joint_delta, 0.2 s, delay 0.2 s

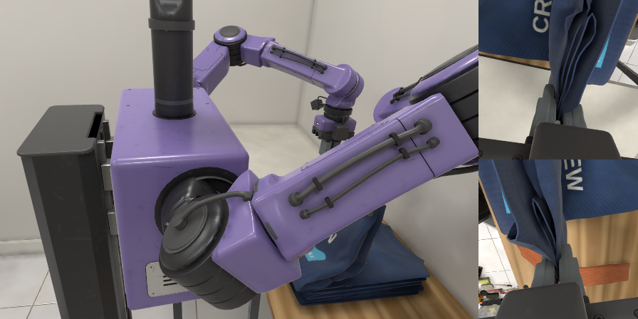R joints 132 16 56 99 -25 -83 -1, 454 -32 251, -3 0 -100, 100 -5 -3, 9. L joints 129 46 57 109 -35 -97 -11, 464 188 252, -3 0 -100, -100 5 3, 11. Torso joints 770. Base. Camera 4 -530 638, 26 86 -44, 96 -26 6

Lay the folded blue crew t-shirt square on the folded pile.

R482495496477494501483496 L483487500477492509487495 B500500500
